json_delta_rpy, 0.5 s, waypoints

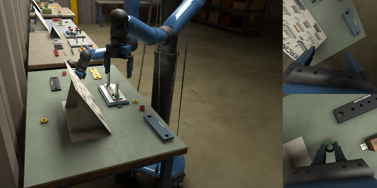R 371 -465 51, 21 -36 -91, -85 -53 2, 29. L 639 -4 326, 0 0 -100, 0 100 0, 94. Base. Camera 1475 423 691, -84 -32 -44, -38 93 5

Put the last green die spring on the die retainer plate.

{"right": {"position": {"x": -79.2, "y": 136.8, "z": 101.8}, "rotation": {"roll": 0.4, "pitch": 0.9, "yaw": 3.1}, "grip": 0.01}, "left": {"position": {"x": -0.5, "y": 0.4, "z": 0.3}}, "base": {"forward": -0.1, "left": 0.0, "turn_left": 0.0}}
